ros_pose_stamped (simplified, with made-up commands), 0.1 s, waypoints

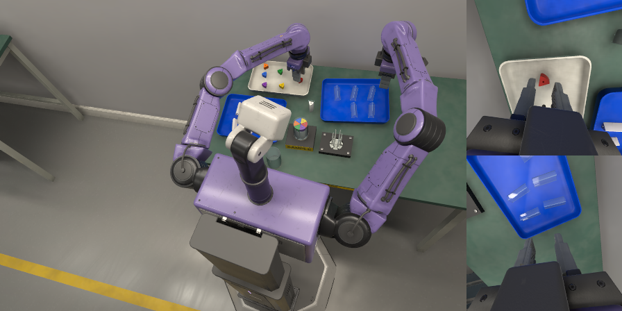R 610 -223 152, 0 0 -100, 100 -2 0, 34. L 635 88 47, 0 0 -100, -99 13 0, 30. Base. Camera -252 -227 1257, 35 31 -88, 37 -91 -17
right_pose: {position: {x: 0.6096, y: -0.2232, z: 0.1517}, orientation: {x: -0.713, y: -0.701, z: 0.000, w: 0.000}}
right_gripper: {position: 0.0344}
left_pose: {position: {x: 0.6351, y: 0.0881, z: 0.0470}, orientation: {x: -0.661, y: 0.750, z: -0.002, w: 0.001}}
left_gripper: {position: 0.0296}
base: {forward: 0.0000, left: 0.0000, turn_left: 0.000}

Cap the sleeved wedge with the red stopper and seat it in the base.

right_pose: {position: {x: 0.6097, y: -0.2233, z: 0.1515}, orientation: {x: -0.713, y: -0.701, z: 0.000, w: 0.000}}
left_pose: {position: {x: 0.6352, y: 0.0879, z: 0.0256}, orientation: {x: -0.654, y: 0.756, z: -0.002, w: 0.001}}
base: {forward: 0.0000, left: 0.0000, turn_left: -0.001}
